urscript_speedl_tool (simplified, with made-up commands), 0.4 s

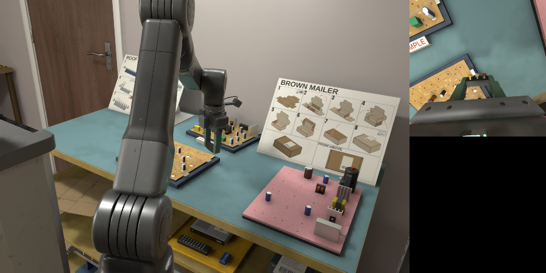R 40 480 1000, 0 100 -1, 52 0 -85, 48. Base. Camera 568, 1 41 91, 100 -3 0

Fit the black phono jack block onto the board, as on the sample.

speedl(in_tool([-0.010, -0.214, 0.024, 0.01, 0.00, -0.68]), a=5)
rq_move(160)
set_base([0.000, 0.000, 0.000])
